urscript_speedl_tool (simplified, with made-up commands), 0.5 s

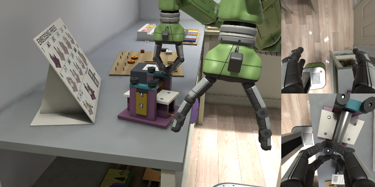R 86 294 954, 0 100 0, -98 0 19, 0, tips 19 -9 147, 18 0 142, -18 9 147, -18 0 141. L 138 260 487, -13 97 -21, -96 -7 28, 126, tips 18 74 147, 18 -74 147, -18 -74 147, -18 74 147. Base. Camera 1229, 0 36 93, 100 0 0

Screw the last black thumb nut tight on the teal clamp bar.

right: speedl(in_tool([0.001, 0.001, -0.001, 0.00, 0.00, 0.00]), a=5)
right: rq_move(176)
right: set_thumb([0.000, -0.040, 0.011])
right: set_index([0.000, 0.049, 0.014])
right: set_middle([0.000, 0.049, 0.016])
right: set_ring([0.000, -0.046, 0.013])
left: speedl(in_tool([0.000, 0.000, 0.000, 0.00, 0.00, 0.00]), a=5)
left: rq_move(0)
left: set_thumb([0.000, 0.000, 0.000])
left: set_index([0.000, 0.000, 0.000])
left: set_middle([0.000, 0.000, 0.000])
left: set_ring([0.000, 0.000, 0.000])
set_base([0.000, 0.000, 0.000])
